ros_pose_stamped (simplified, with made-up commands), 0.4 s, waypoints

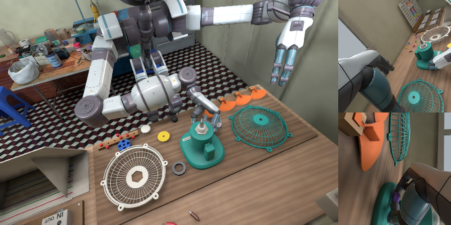R 771 34 849, 63 -53 -57, 65 76 1, 10, tips 24 36 133, 26 77 135, 9 56 79. L 775 318 1061, 12 -12 -98, -69 70 -18, 119, tips 22 14 152, 30 -130 154, 6 -130 154. Base. Camera 1143 -180 1454, -67 14 -73, 35 93 -13
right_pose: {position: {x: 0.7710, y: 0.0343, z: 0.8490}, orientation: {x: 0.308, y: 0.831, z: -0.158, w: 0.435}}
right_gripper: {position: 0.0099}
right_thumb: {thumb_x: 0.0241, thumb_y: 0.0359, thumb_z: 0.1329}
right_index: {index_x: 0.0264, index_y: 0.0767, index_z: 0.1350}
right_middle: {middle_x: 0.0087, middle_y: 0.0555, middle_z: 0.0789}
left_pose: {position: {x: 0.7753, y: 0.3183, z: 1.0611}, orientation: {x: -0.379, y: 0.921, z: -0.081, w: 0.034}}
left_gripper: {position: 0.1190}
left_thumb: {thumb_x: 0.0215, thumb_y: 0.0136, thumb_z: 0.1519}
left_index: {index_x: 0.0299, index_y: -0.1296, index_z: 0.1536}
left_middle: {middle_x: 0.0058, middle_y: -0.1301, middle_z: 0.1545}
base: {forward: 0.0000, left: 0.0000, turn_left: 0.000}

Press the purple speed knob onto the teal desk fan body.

right_pose: {position: {x: 0.7718, y: 0.0339, z: 0.8476}, orientation: {x: 0.307, y: 0.832, z: -0.158, w: 0.435}}
right_gripper: {position: 0.0112}
right_thumb: {thumb_x: 0.0241, thumb_y: 0.0341, thumb_z: 0.1330}
right_index: {index_x: 0.0263, index_y: 0.0778, index_z: 0.1351}
right_middle: {middle_x: 0.0088, middle_y: 0.0556, middle_z: 0.0788}
left_pose: {position: {x: 0.7757, y: 0.3182, z: 1.0609}, orientation: {x: -0.379, y: 0.921, z: -0.081, w: 0.034}}
base: {forward: 0.0000, left: 0.0001, turn_left: 0.000}
